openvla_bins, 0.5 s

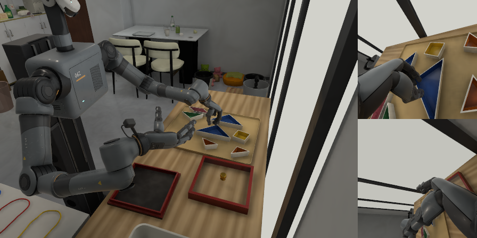R -12 -4 738, 28 -66 70, 91 41 3, 96, tips 17 -13 122, 29 106 123, 6 107 125, -18 107 121. L 181 19 1253, -10 88 47, -92 10 -39, 18, tips 16 -29 124, 25 -64 124, 6 -64 125, -13 -40 67. Base. Camera 766, -2 -84 -54

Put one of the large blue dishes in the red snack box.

128 128 128 128 128 128 255 128 128 128 128 128 128 128 128 128 128 128 128 167 133 125 128 127 130 48 128 128 128 128 128 128 128 128 128 128 128 128 128 128 128
